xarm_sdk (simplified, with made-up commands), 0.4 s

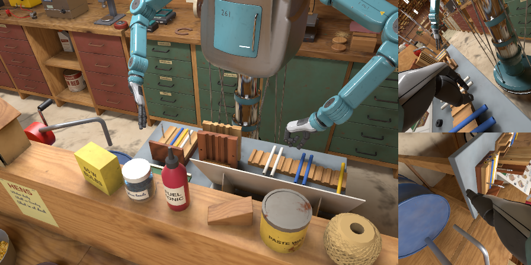R 473 -320 73, 73 -33 -60, 17 94 -31, 28, tips 55 104 74, 27 143 97, 4 150 106. L 261 342 63, -1 0 -100, -19 98 0, 5, tips 15 -33 125, 15 -61 125, 6 -43 74. Base. Camera 1099 591 835, -59 -49 -64, -59 80 -6
right.set_servo_cartesian([472.9, -320.1, 73.2, -152.8, 47.4, -169.5])
right.set_gripper_position(245)
right.move_thumb(55.2, 103.8, 74.1)
right.move_index(26.7, 143.0, 97.1)
right.move_middle(4.3, 150.0, 106.4)
left.set_servo_cartesian([260.6, 341.5, 62.9, -179.8, -0.4, -169.1])
left.set_gripper_position(41)
left.move_thumb(14.7, -32.7, 124.8)
left.move_index(15.5, -61.3, 125.4)
left.move_middle(6.5, -43.4, 74.1)
base.move(0.0, 0.0, 0.0)

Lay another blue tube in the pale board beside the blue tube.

right.set_servo_cartesian([473.0, -320.1, 73.1, -152.8, 47.4, -169.5])
right.set_gripper_position(244)
right.move_thumb(55.3, 103.8, 74.0)
right.move_index(26.8, 143.0, 97.1)
right.move_middle(4.3, 153.1, 102.2)
left.set_servo_cartesian([249.8, 377.1, 59.4, -180.1, 0.1, -169.1])
left.set_gripper_position(43)
left.move_index(15.3, -62.0, 125.4)
left.move_middle(6.3, -43.4, 73.9)
base.move(-0.1, 0.0, 0.0)
